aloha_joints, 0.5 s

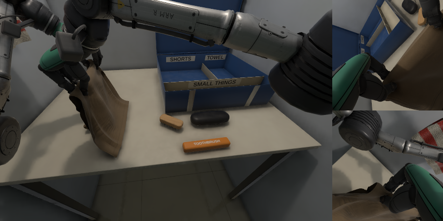R joints 124 2 -85 75 -72 54 155, 513 233 199, 21 14 -97, -9 99 12, 2, tips 15 32 124, 22 49 125, 6 49 127, -13 49 123, -28 49 110. L joints 92 26 -14 61 64 -104 -68, 694 270 198, 30 4 -95, -21 98 -2, 1, tips 20 -35 124, 21 -53 126, 8 -50 126, -12 -48 122, -28 -49 109. Torso joints 103. Base. Head 0 22. Camera 238 0 374, 75 0 -66, 0 -100 0
[1.608, 0.457, -0.240, 1.068, 1.112, -1.808, -1.194, 0.01, 0.020, -0.035, 0.124, 0.021, -0.053, 0.126, 0.008, -0.050, 0.126, -0.012, -0.048, 0.122, -0.028, -0.049, 0.109, 2.168, 0.033, -1.476, 1.311, -1.250, 0.939, 2.700, 0.02, 0.015, 0.032, 0.124, 0.022, 0.049, 0.125, 0.006, 0.049, 0.127, -0.013, 0.049, 0.123, -0.028, 0.049, 0.110, 0.103, 0.000, 0.000, 0.000, 0.001, 0.386]

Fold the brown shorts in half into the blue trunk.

[1.725, 0.422, -0.260, 1.031, 1.063, -1.754, -1.183, 0.00, 0.020, -0.069, 0.107, 0.019, -0.033, 0.117, 0.005, -0.038, 0.119, -0.013, -0.048, 0.122, -0.028, -0.049, 0.109, 2.215, 0.073, -1.397, 1.261, -1.203, 1.004, 2.615, 0.00, 0.020, 0.067, 0.107, 0.018, 0.029, 0.114, 0.005, 0.038, 0.120, -0.013, 0.047, 0.121, -0.028, 0.049, 0.109, 0.103, 0.000, 0.000, 0.000, 0.001, 0.387]
